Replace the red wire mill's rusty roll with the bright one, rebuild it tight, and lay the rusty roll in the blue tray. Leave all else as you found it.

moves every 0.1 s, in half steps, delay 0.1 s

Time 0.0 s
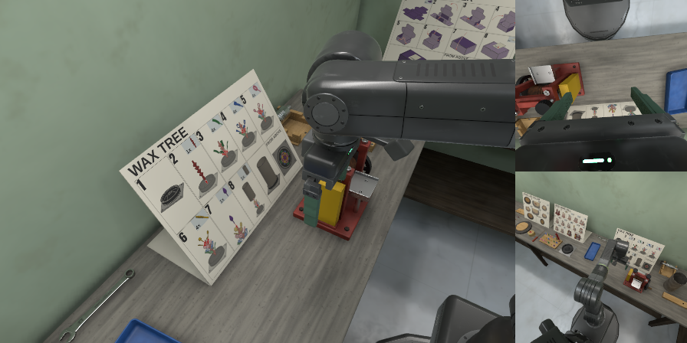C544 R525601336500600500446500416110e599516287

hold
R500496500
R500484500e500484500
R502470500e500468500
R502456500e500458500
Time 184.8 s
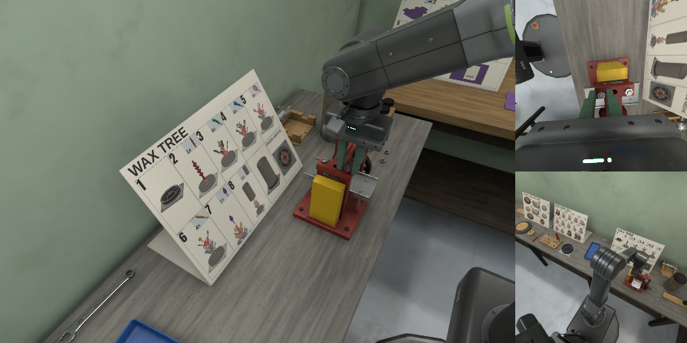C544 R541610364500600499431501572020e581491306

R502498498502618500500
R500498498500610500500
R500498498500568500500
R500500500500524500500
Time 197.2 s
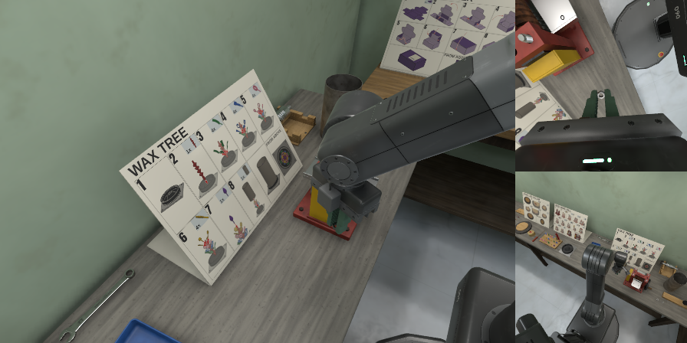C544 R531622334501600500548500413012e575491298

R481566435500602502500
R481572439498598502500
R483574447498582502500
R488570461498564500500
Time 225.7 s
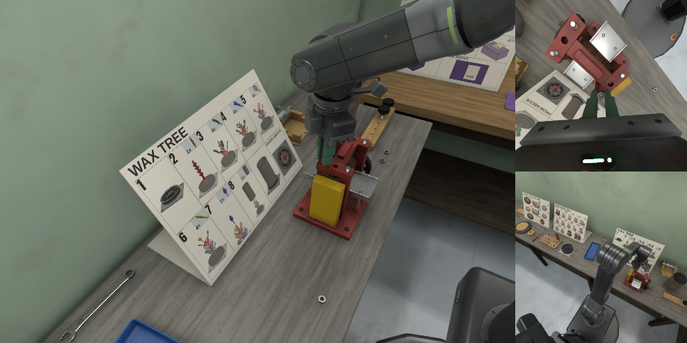C544 R530610371500600500549500413012e573494312

R502498498500382500500
R502498498500382500500
R502498498500382500500
R502498498500382500500
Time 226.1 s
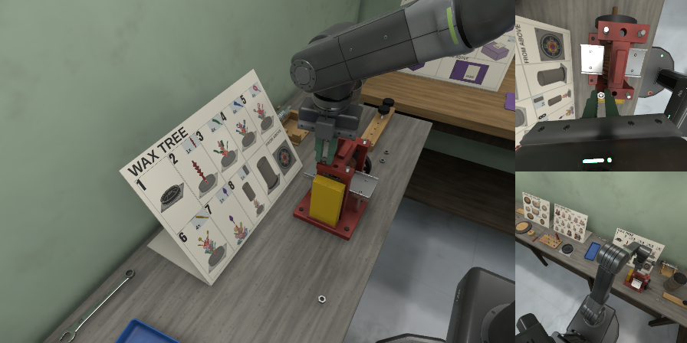C544 R530610371500600500596500471012e573494312

R502498498500382500500
R502498498500390500500
R502498498500432500500
R502498498500474500500
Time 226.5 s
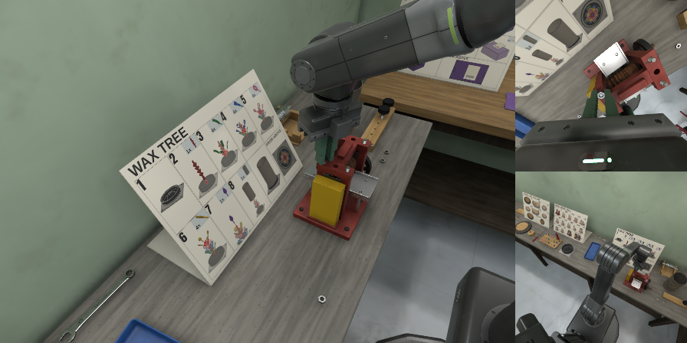C544 R530610371500600500587500549012e573494312

hold
hold
R502498498500502500510
R502498498500502500508
hold
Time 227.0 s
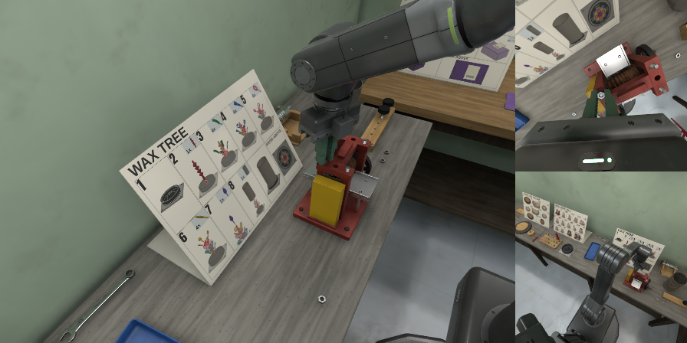C544 R530610371500600500585500553012e573494312

hold
hold
hold
R500498500500508500500
R500498500500548500500
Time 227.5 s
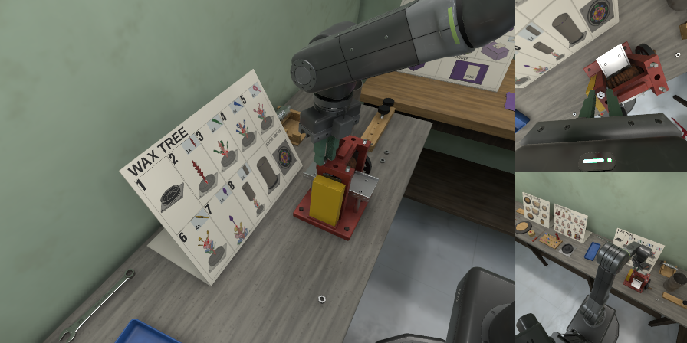C544 R530610371500600500585500552020e573494312

R502500498500590500500
R502500498500612500500
R502498498500618500500
R500498500500618500500
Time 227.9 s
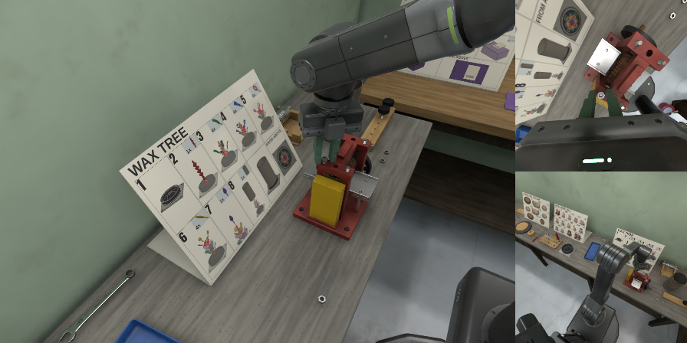C544 R530610371500600500599500489020e573494312

R500498500502618500500
R502500498502618500500
R502500498500618500500
R502498498500618500500
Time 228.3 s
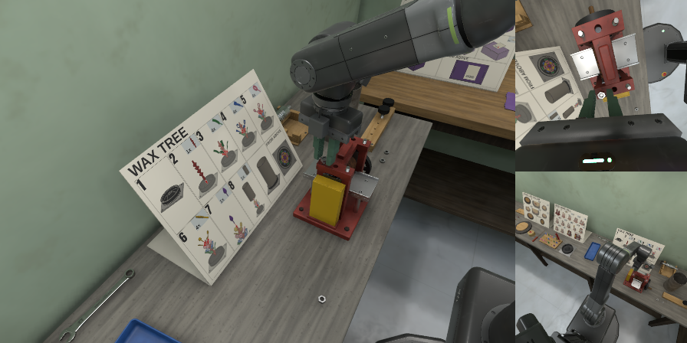C544 R530610371500600500555500417020e573494312

R500498498500618500500
R500498498500618500500
R502500498500616500500
R502500500500616500500
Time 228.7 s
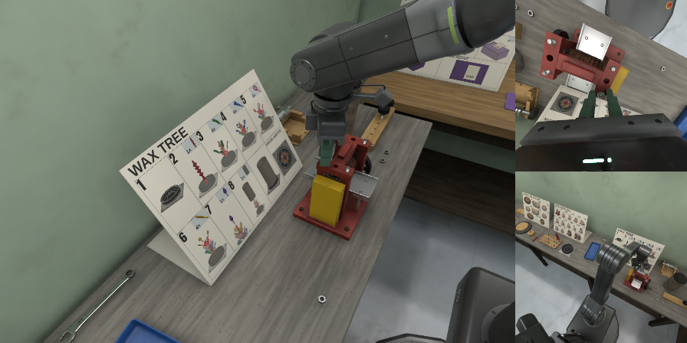C544 R530610371500600500471500404020e573494312

R502498498500618500500
R502498498500618500500
R502498498500618500500
R500500500500618500500
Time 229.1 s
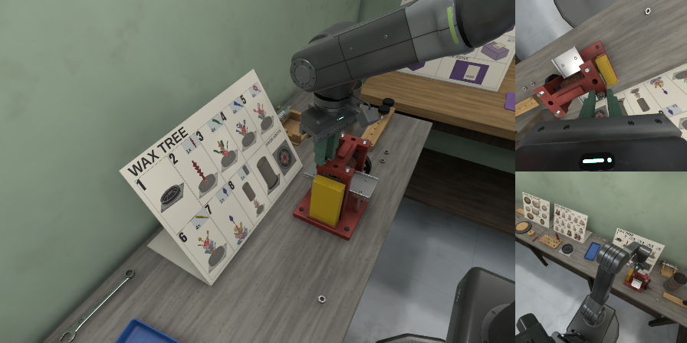C544 R531610371500600500408500460020e573494312

R500500500500618500500
R500498498500618500500
R502498498502618500500
R502498498502616500500
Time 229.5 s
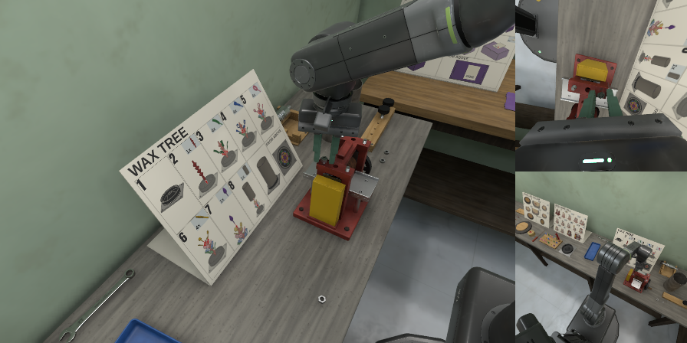C544 R530610371500600499411501545020e573494312

R502500498500616500500
R502498498500618502500
R500498500500610500500
R502498498500570500500
